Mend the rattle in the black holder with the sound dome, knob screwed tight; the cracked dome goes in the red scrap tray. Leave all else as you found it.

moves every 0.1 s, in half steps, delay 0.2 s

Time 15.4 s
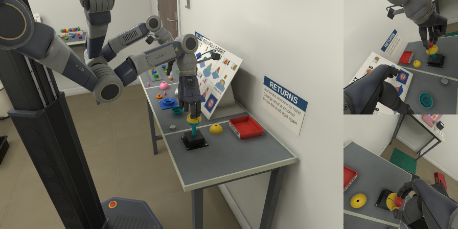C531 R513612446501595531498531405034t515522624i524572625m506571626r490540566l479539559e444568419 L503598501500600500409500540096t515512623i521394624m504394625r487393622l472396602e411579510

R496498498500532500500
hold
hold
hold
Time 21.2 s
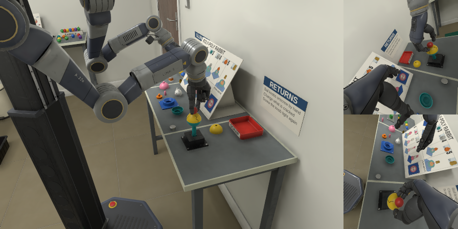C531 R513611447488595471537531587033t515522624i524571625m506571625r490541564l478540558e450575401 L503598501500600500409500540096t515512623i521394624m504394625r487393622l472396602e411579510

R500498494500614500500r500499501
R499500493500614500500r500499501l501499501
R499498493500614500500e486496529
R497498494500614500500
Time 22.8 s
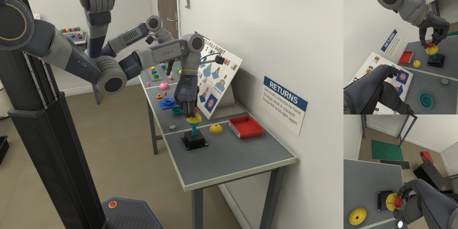C531 R513611446512595528462530413033t515522624i524571625m506571625r490540566l479539560e447564423 L503598501500600500409500540096t515512623i521394624m504394625r487393622l472396602e411579510

hold
R499500499500498500500t500504500i499496500m500495500
R499500499500496500500
R499498499501494499500t500504500i500496500m501495500
R497498497501490499500t500503500i500496500m501495500
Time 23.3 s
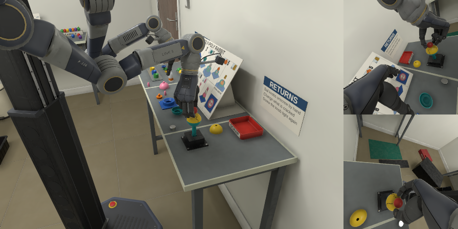C531 R513611446512595528461531413033t515522624i524571625m506571625r490540566l479539560e448563423 L503598501500600500409500540096t515512623i521394624m504394625r487393622l472396602e411579510

R497498497500472500500t500503500i500496500
R500498497500450500500t500499500i500496500m500499500
R501500499500422500500t501508498i499498499m499497498r500500499l500501499
R504500499500398500500t501518495i499494498m499493497r500500497l500500497
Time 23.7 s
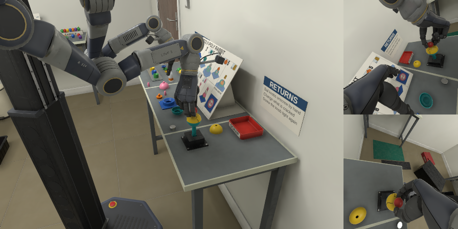C531 R513611446509595530471531409023t515526624i524565625m507564626r490540566l479539560e447565422 L503598501500600500409500540096t515512623i521394624m504394625r487393622l472396602e411579510

R503498500500388500500t501518495l501500497
R503498500501386499500i499493498m500492497r500500497l501500497e479532465
R503498503501386499500t500515496i499492498r500500497l501501497
R501498504500386500500t500516495m500491497r500500497
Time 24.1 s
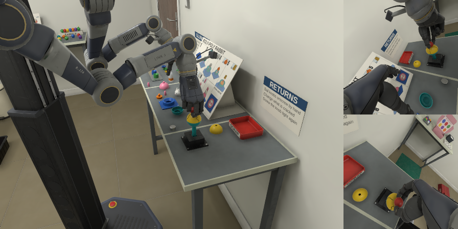C531 R513611446491595529526531409020t516529624i523564625m506563625r490540564l479539558e444571416 L503598501500600500409500540096t515512623i521394624m504394625r487393622l472396602e411579510

R501498504500388500500t499515496m500492497r500500497l500500498
R498498504500388500500r500500497l500500498
R497498505500386500500i499493498l500500498
R496500504501386499500t500516495r500501498l500501498
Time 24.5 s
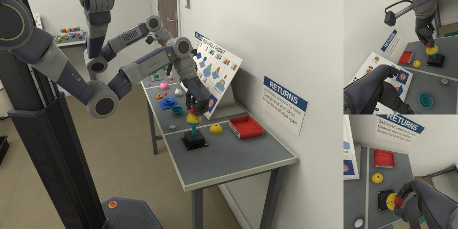C531 R514611446470595510590531469019t516529624i524564625m506563625r490540560l479540554e441576408 L503598501500600500409500540096t515512623i521394624m504394625r487393622l472396602e411579510

R496500504501386499500t500515495
R494498503500386500500t500517495i499493498
R493498501500386500500t500518494i499492497m499491496r499501499l500501499
R493500501500386500500t500519494i499491497
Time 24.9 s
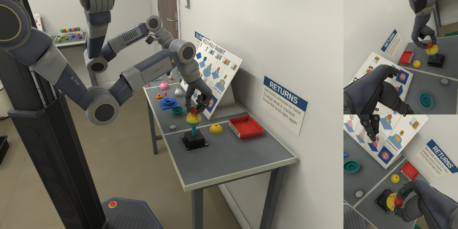C531 R513611447472595488587531538019t515529624i524564625m506563625r491540558l479540552e444578403 L503598501500600500409500540096t515512623i521394624m504394625r487393622l472396602e411579510

R492500500500386500500r499501499
R490498498501388501500t501520493m500490496r500502499e537476505
R490498498501388501500t501521493
R492498497500386500500
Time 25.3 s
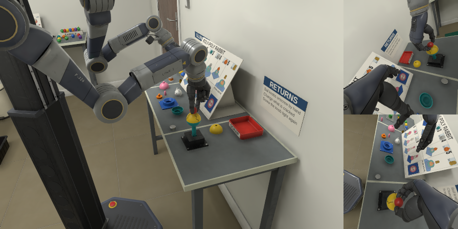C531 R513611447494595469519531593019t515529624i524563625m506562625r490541557l478541551e451574401 L503598501500600500409500540096t515512623i521394624m504394625r487393622l472396602e411579510

R492498494500386500500
R493500493500386500500
R495500494500386500500
R496498493501388501500t501519494m500491497
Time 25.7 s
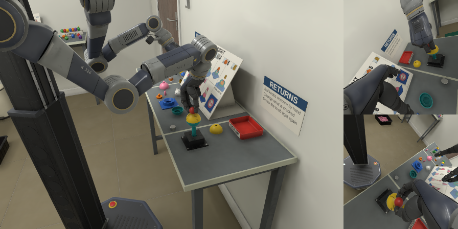C531 R513611447519595475443531576019t515529624i524564625m506563625r490543556l478541551e459568402 L503598501500600500409500540096t515512623i521394624m504394625r487393622l472396602e411579510

R496498493501388501500
R498500491500390500500
R499500493500412500500
R497500494500440500500
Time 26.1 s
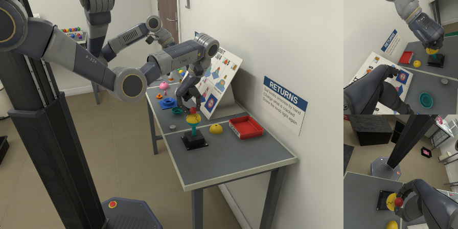C531 R513611447531595497405531507019t515529624i524564625m506563625r490543556l478541551e465562403 L503598501500600500409500540096t515512623i521394624m504394625r487393622l472396602e411579510

R497500497500468500500t500515495i498494498m500493497
Rt500512497i498495499m500494498
hold
Rt500514496i499494498m500493497
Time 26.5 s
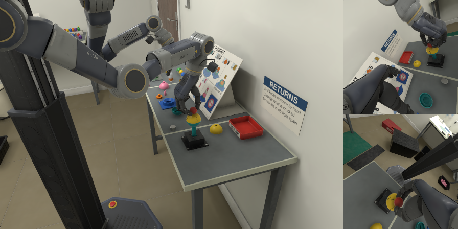C531 R512611446528595512413531462019t515529624i524564625m506563625r490543556l478541551e466561403 L503598501500600500409500540096t515512623i521394624m504394625r487393622l472396602e411579510

Rt500512497i500495499m500495498
R499500499500502500500t500504499i500498499m500498499
R499498499500508500500t500499500i500501500m500501500
R497498500500526500500t500498500i499503500m500502500
R496500501501550499500t500497500i500504500m500503500
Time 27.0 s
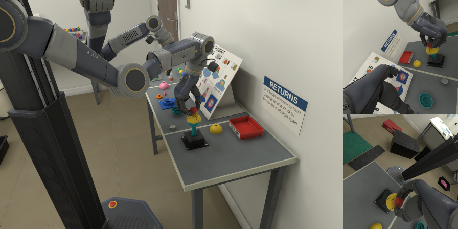C531 R513611446528595512412531463021t515528624i524564625m506563625r490543556l478541551e466561403 L503598501500600500409500540096t515512623i521394624m504394625r487393622l472396602e411579510

R497500503501580499500t500496500i500504500m500504500
R497498503500602500500t500496500i500504500m500506500r500498503l500500503
R498498504500612500500r500498506l500499503
R501498504500614500500r500499504l501498506
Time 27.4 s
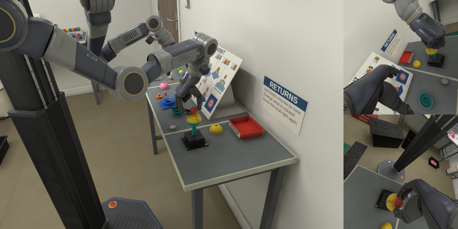C531 R513611447531595498405531506029t515524624i523569625m506567625r490543556l478541551e465562403 L503598501500600500409500540096t515512623i521394624m504394625r487393622l472396602e411579510

R501498501500614500500r500500502l500499503e469530498
R501498501500614500500r500500502l500500503
R501500501500612500500l500500502
R503500503499612499500r500500502
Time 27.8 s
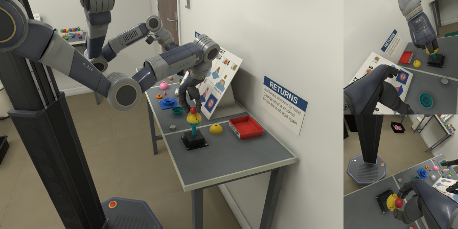C531 R513611447521595478434531568034t515522624i523571625m506571625r490541561l479540556e460567402 L503598501500600500409500540096t515512623i521394624m504394625r487393622l472396602e411579510

R503498500499614499500r500500502l500500501
R503498497501614499500r500500502l500500501
R503498497501614499500r500500502
R502500496500614500500
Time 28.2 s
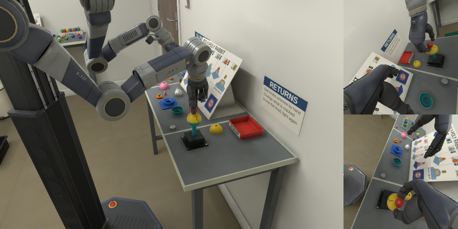C531 R513611447497595469508531595034t515522624i523571625m506571625r490541563l478540558e452574401 L503598501500600500409500540096t515512623i521394624m504394625r487393622l472396602e411579510

R502500496500614500500r500499501
R502498493500614500500r500499501l501499501
R500498494500614500500e479500524
R499498493500614500500
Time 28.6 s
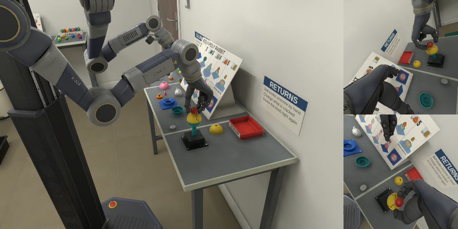C531 R513611447473595485582531548034t515522624i523571625m506571625r490541566l478540559e444578402 L503598501500600500409500540096t515512623i521394624m504394625r487393622l472396602e411579510

R496500493500614500500
R496498493500614500500
R495498494500614500500
R495498494500614500500
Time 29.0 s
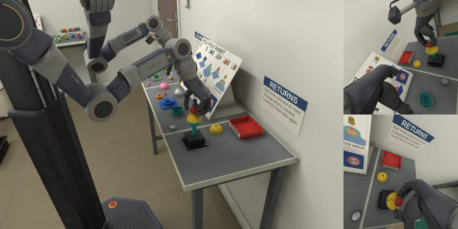C531 R513611446471595511590531469034t515522624i523571625m506571625r490540566l479539560e441577407 L503598501500600500409500540096t515512623i521394624m504394625r487393622l472396602e411579510

R493500495499614501500
R492500497499614501500
R493498498500612500500
R492498500500608500500
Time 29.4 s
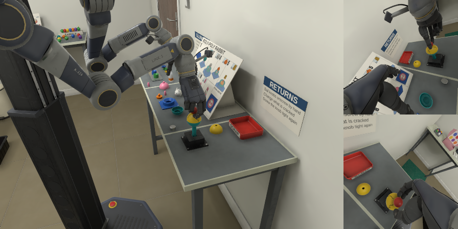C531 R513611446488595529535531412034t515522624i523571625m506571625r490540566l479539560e443572415 L503598501500600500409500540096t515512623i521394624m504394625r487393622l472396602e411579510

R493498498500588500500
R493498498500562500500
R496498498499532499500
hold
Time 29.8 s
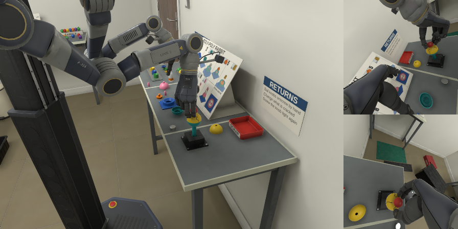C531 R513611446510595529469531410034t515522624i523571625m506571625r490540566l479539560e447565422 L503598501500600500409500540096t515512623i521394624m504394625r487393622l472396602e411579510

hold
Rt500504500i501497500m500496500
R497500497501496501500m500495500
R497500497500494500500t500504500i500497500
R500498497501490499500t500504500i500496500m500495500
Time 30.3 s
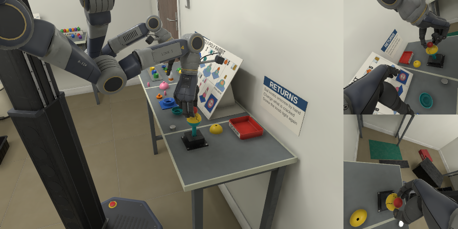C531 R513611446513595528461530413032t515523624i523570625m506570625r490540566l479539560e447563423 L503598501500600500409500540096t515512623i521394624m504394625r487393622l472396602e411579510

R500498497501472499500m500496500
R500498497500450500500t500503500i500496500
R501500499500422500500t500503499i499499500
R504500499500398500500t501513497i499495499m500495498r500500498l500501498
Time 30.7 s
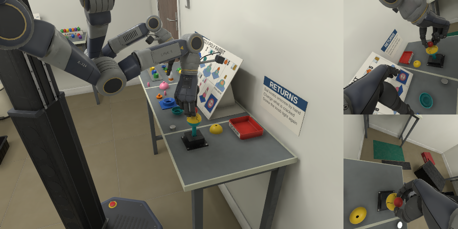C531 R513611446509595530471531409023t515527624i524566625m506564625r490540566l479539560e447565422 L503598501500600500409500540096t515512623i521394624m504394625r487393622l472396602e411579510

R504498499500388500500t502518495i499493498m499493497r500500497l501500497
R503498500500386500500r500500497l501500497e481532466
R503498503500386500500t501517495i499490497m500492497r500500497l501500497
R501500504500386500500m500491497r500500497
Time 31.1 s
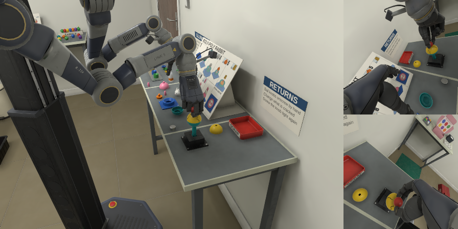C531 R513611446488595529536531412020t515529624i524565625m506563625r490540564l479539558e444571416 L503598501500600500409500540096t515512623i521394624m504394625r487393622l472396602e411579510

R500500506500388500500t500515495m500492497r500500497l500500498
R498498504501388499500t500516495r500500497l500500498
R497498505500386500500t500514496i498492498m500494498l500500498
R496500504500386500500t500515496r500501497l500501498
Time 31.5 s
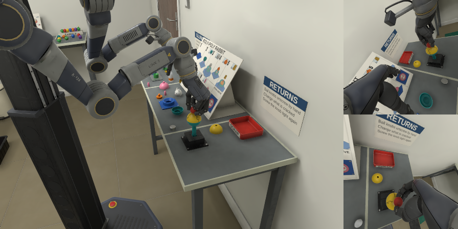C531 R513611446471595510590531469019t516529624i524565625m506562625r490540561l479539555e441576408 L503598501500600500409500540096t515512623i521394624m504394625r487393622l472396602e411579510

R496500504500386500500t500516495i498491497m500493497l500501498
R494498503500386500500t500514496i499492498m500494498
R493498501501386501500t500515496i499491498m500493498r499501499l500501499
R492500500501386501500t500517495m500492497
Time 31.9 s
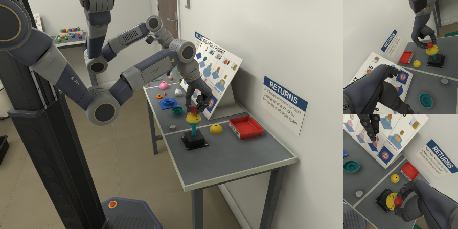C531 R513611447472595487587531538019t515529624i523565625m506562625r491540558l479540553e444578403 L503598501500600500409500540096t515512623i521394624m504394625r487393622l472396602e411579510

R492500500500386500500t500518494i499490497r499501499l500501499
R492500500500388500500t500517495i499491497m500493497r500502499e537476505
R490500498500388500500t500516495i499492497
R490500495500386500500t500515496m500494498
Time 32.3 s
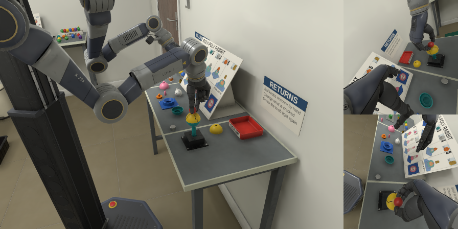C531 R513611447494595469519531593019t515529624i524565625m506562625r490541557l478541551e451574401 L503598501500600500409500540096t515512623i521394624m504394625r487393622l472396602e411579510

R492498494501386501500i499493498
R493498493501386501500t500516495
R493500493500386500500
R495500491500388500500
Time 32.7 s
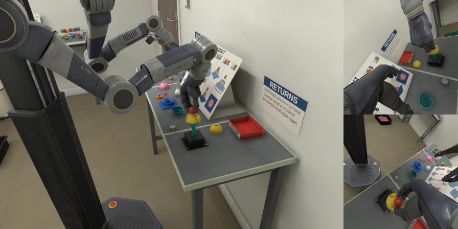C531 R513611447519595475443531576019t515529624i524564625m506562625r490543556l478542551e459568402 L503598501500600500409500540096t515512623i521394624m504394625r487393622l472396602e411579510

R496500493500388500500
R499500493500392500500
R499500493501412501500
R500500494501438501500
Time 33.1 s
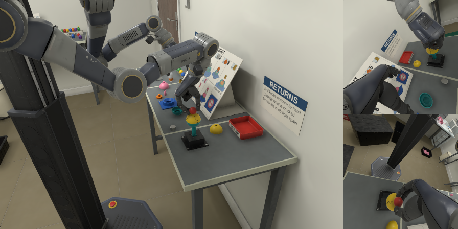C531 R512611447531595497405531507019t515529624i524565625m507562625r490543556l478542551e465562403 L503598501500600500409500540096t515512623i521394624m504394625r487393622l472396602e411579510

R499500496500468500500
hold
hold
R497500500500502500500t500511497i499494498m500495498
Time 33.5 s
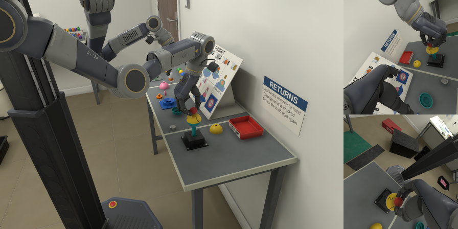C531 R513611446528595512412531463019t515529624i524565625m507562625r490543556l478542551e466561403 L503598501500600500409500540096t515512623i521394624m504394625r487393622l472396602e411579510

R497500500500508500500t500504499i499498499m500498499
R497500500500528500500t500499500i500501500m500501500
R499500501500550500500t500498500i500502500m500502500
R497500503500578500500t500497500i500504500m500503500
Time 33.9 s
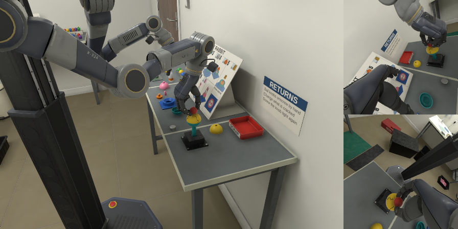C531 R512611446529595511411531466021t515528624i524565625m507563625r490543556l478542551e466561403 L503598501500600500409500540096t515512623i521394624m504394625r487393622l472396602e411579510

R497498505501602499500t501496500i500505500m500505500
R498498504501612499500m500507500r500498504l500499504
R500498503500614500500r500499504l500499503e473526497
R501498501500614500500t500499500r500498507l501498505
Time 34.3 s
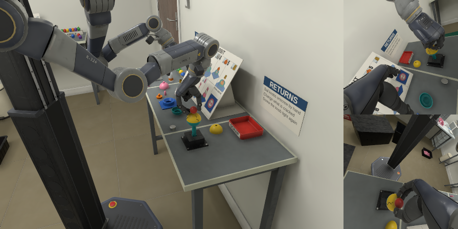C531 R513611447530595492408531525029t515524624i524570625m507567625r490543556l478542551e464563403 L503598501500600500409500540096t515512623i521394624m504394625r487393622l472396602e411579510

R503498503500614500500i499500500l500500503
R503498503500614500500r500499505l500500503
R501498501499612499500r500500502l500500502
R501500499499612499500r500500502
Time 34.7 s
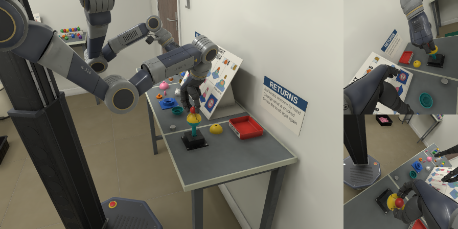C531 R513611447513595472459531586033t515523624i524571625m507571625r490540563l478540556e458569402 L503598501500600500409500540096t515512623i521394624m504394625r487393622l472396602e411579510

R503500497500614500500l500500501
R503498497500614500500l500500501
R504498496500614500500e464516511
R502498496500614500500
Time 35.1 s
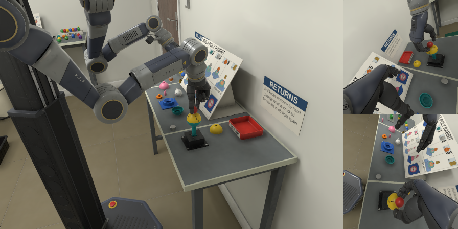C531 R513611447487595471537531587033t515523624i523571625m507571625r490540566l478540558e450575401 L503598501500600500409500540096t515512623i521394624m504394625r487393622l472396602e411579510

R500498494500614500500
R499500493499614499500l501499501
R499500493499614499500
R497498494500614500500
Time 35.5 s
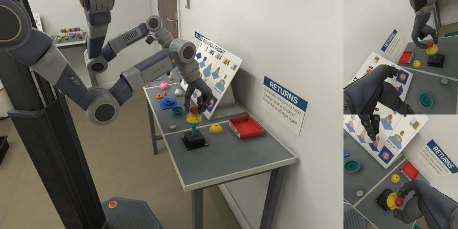C531 R513611446470595491590531529033t515523624i523571625m507571625r490540566l478540559e443578403 L503598501500600500409500540096t515512623i521394624m504394625r487393622l472396602e411579510

R497498494500614500500
R495500494500614500500
R495498494500614500500
R493498495500614500500
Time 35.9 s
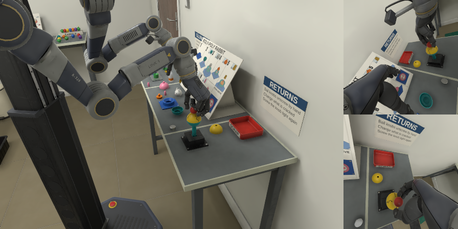C531 R513611446473595516581531451033t515523624i523571625m507571625r490540566l479539560e441576408 L503598501500600500409500540096t515512623i521394624m504394625r487393622l472396602e411579510

R493498495500614500500
R492498497500614500500
R490498498499610499500
R492498500499588499500
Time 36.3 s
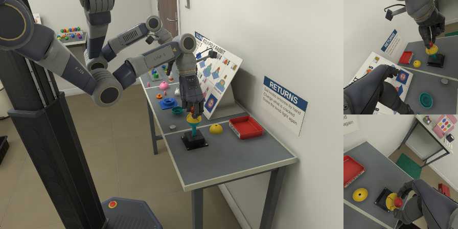C531 R513611446495595531516531406033t515523624i523571625m507571625r490540566l479539560e444570417 L503598501500600500409500540096t515512623i521394624m504394625r487393622l472396602e411579510

R494498500500560500500
R497500497500532500500
R497500497
hold
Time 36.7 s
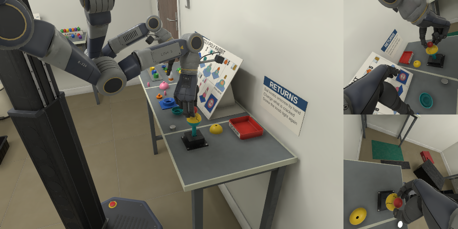C531 R513611446512595528465531411033t515523624i523571625m507571625r490540566l479539560e447564423 L503598501500600500409500540096t515512623i521394624m504394625r487393622l472396602e411579510

hold
R499498499500498500500t500504500i500496500m500495500
R499498499500496500500
R499498499500494500500t500504500i500496500m500495500
R499500499500488500500t500504500i500496500m500495500
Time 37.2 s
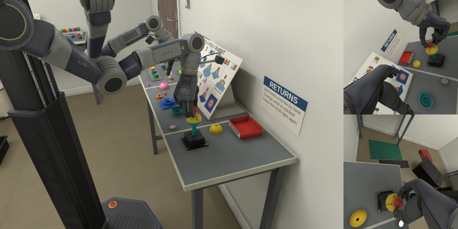C531 R513611446513595528461530413031t515524624i523570625m507570625r490540566l479539560e447563423 L503598501500600500409500540096t515512623i521394624m504394625r487393622l472396602e411579510

R499500499501472499500i500496500e490506498
R500498497501450499500t500499500i500499500m500499500
R502498496500422500500t500509498i500498499m499497498r500500499l500500499
R503498497500400500500t501519494i499493498m499492496r500500497l500500497
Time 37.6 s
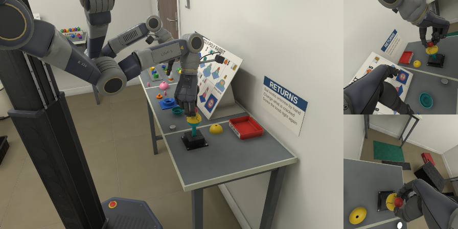C531 R513611446509595529471531409022t515527624i524565625m507564626r490540566l479539560e447564422 L503598501500600500409500540096t515512623i521394624m504394625r487393622l472396602e411579510

R504500499500388500500t502526491i499489496m499489495l501500497
R504500502500386500500t501516495i499492498m500493497r500500497
R503498503500386500500r500500497l501501497
R501498504500386500500t500517494i498491497m500492497
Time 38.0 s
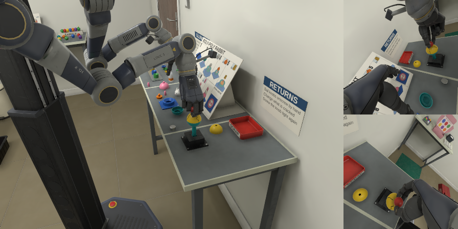C531 R513611446492595530526531409020t516529624i524565625m506563625r490540564l479539558e443571416 L503598501500600500409500540096t515512623i521394624m504394625r487393622l472396602e411579510

R498498504500386500500t500515496i498492498m500493498r500500497l500500498
R498498504500388500500t500516495r500500497l500500498
R498498504500388500500t500515496l500500498
R496500504500386500500t500517495i499491498m500492497r500501498l500501498
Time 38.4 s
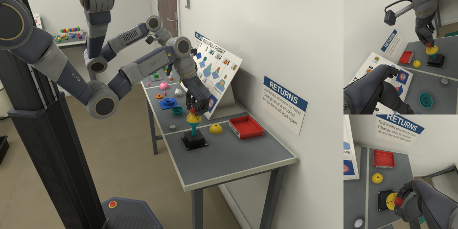C531 R513611446471595510590531469019t516530624i524565625m506563625r490540560l479540554e441576408 L503598501500600500409500540096t515512623i521394624m504394625r487393622l472396602e411579510

R494500505500386500500t500515495m500493497
R493500504500386500500t500517494i499491497r500501499l500501499e520494493
R493500501501386501500t501519494i499491497m500492497r499501499l500501499
R492500500501386501500i499490497
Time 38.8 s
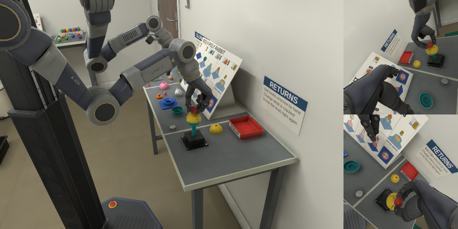C531 R513611447473595484583531547019t516529624i523565625m506563625r491541558l479540552e444577402 L503598501500600500409500540096t515512623i521394624m504394625r487393622l472396602e410579510

R492498500500386500500t501521493m500491496r499501499
R492500500500386500500r500501499
R492500497500388500500
R492498494500388500500
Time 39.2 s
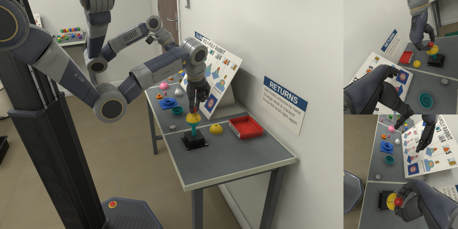C531 R513611447494595469519531593019t515530624i524565625m506563625r490542557l478541551e451574401 L503598501500600500409500540096t515512623i521394624m504394625r487393622l472396602e411579510

R492498494500386500500
R493500495501386501500
R495500494501386501500
R495500491500388500500
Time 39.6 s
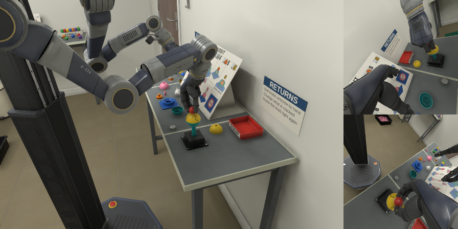C531 R513611447519595475443532575019t515530624i524565625m506563624r490542556l478541551e459568401 L503598501500600500409500540096t515512623i521394624m504394625r487393622l472396602e410579510

R498498491501388499500t501519494i498490497m500492497r500501499
R498498491501390501500
R499500493500412500500
R499498496500440500500
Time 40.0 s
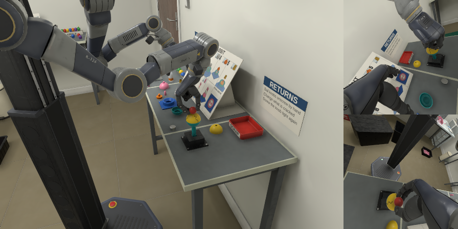C531 R512611446531595497405531507019t515530624i524565625m506563624r490542556l478541551e465562403 L503598501500600500409500540096t515512623i521394624m504394625r487393622l472396602e410579510

R497494497500468500500
R499492499
R499490499
R497488500t503518494m500492497
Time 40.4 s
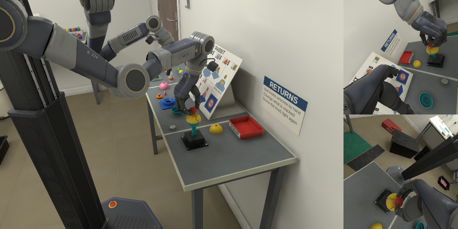C531 R512611446528595512412531463019t514530624i524565625m506563625r490543556l478541551e466560402 L503598501500600500409500540096t515512623i521394624m504394625r487393622l472396602e411579510

hold
R497496500
hold
hold
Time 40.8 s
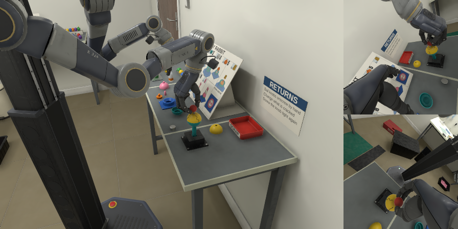C531 R512609446528595512413531461019t514530624i524565625m506563625r490543556l478541551e466560402 L503598501500600500409500540096t515512623i521394624m504394625r487393622l472396602e411579510

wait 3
Lr500502501
Li501500500m501500500r500525500l501510505
Rt504518494 Li502500500m502500500r501555484l504540505
Li502500500r502559458l507562483
